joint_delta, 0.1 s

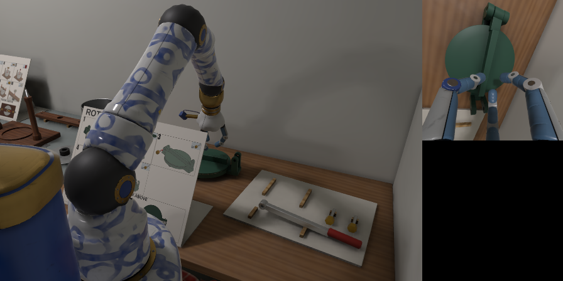R joints 20 47 12 86 -3 30 17, 662 -97 106, 33 6 -94, 84 -48 26, 31, tips 0 -23 147, 20 12 146, -20 12 146. Torso joints 589. Base. Camera -388 -242 640, 89 12 -44, 14 -99 1

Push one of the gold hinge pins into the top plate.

R607444555644563331492499t500501500i500500500m500500500
